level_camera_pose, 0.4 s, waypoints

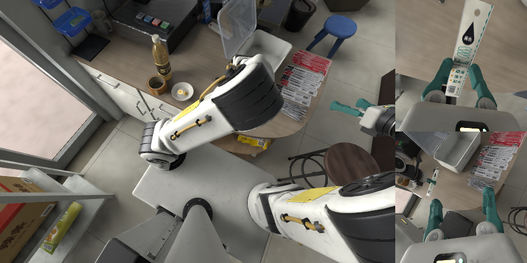R 416 385 228, -19 61 77, 98 10 16, 72. L 153 603 411, 4 99 10, 94 0 -33, 29. Camera 684, 0 93 36, 100 0 0
R604596307481561577598510516072 L538651353504599510594500467029

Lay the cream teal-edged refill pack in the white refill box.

L554631378517595528589498454028
